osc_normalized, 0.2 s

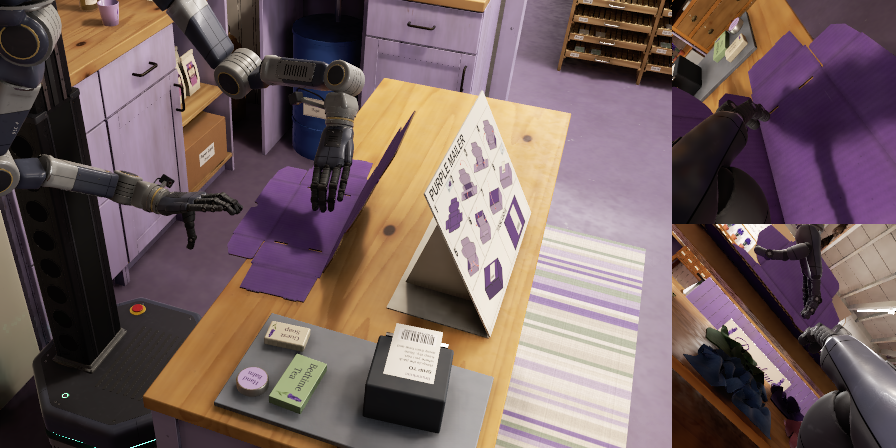R 345 -51 827, 73 -16 -66, 68 13 72, 96, tips 15 -36 106, 21 130 107, 4 130 108, -12 131 105, -31 125 83. L 577 23 951, 9 1 -100, -8 100 0, 96, tips 15 36 106, 21 -130 107, 4 -130 108, -13 -131 104, -30 -124 84. Base. Camera 983 -1215 1810, -24 77 -59, 94 33 4

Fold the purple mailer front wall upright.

[0.077, -0.006, -0.121, -0.007, -0.129, -0.053, -1.00, 0.000, 0.000, 0.000, 0.000, 0.000, 0.000, 0.000, 0.000, 0.000, 0.000, 0.000, 0.000, 0.000, 0.000, 0.000, 0.028, -0.125, -0.178, -0.009, 0.033, 0.000, -1.00, 0.000, 0.000, 0.000, 0.000, 0.000, 0.000, 0.000, 0.000, 0.000, 0.000, 0.000, 0.000, 0.000, 0.000, 0.000, 0.000, 0.000, 0.000]
